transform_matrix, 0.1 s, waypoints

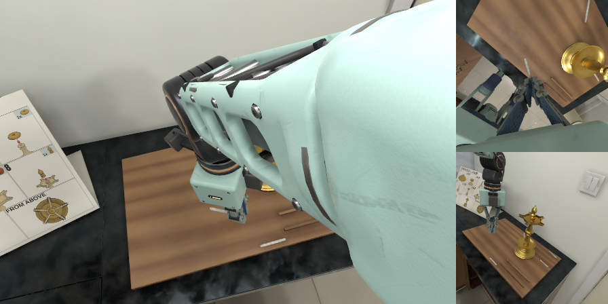R 409 96 156, -3 -9 -100, 91 -41 1, 4. Base. Camera 206 119 657, 55 -4 -83, -14 -99 -5
matrix: 0.410 0.912 -0.034 0.409 0.907 -0.411 -0.093 0.096 -0.099 0.007 -0.995 0.156; gripper: 0.004
base: 0.000 0.000 0.000

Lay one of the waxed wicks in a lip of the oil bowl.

matrix: 0.620 0.775 -0.123 0.443 0.759 -0.633 -0.153 0.042 -0.197 0.002 -0.980 0.217; gripper: 0.000
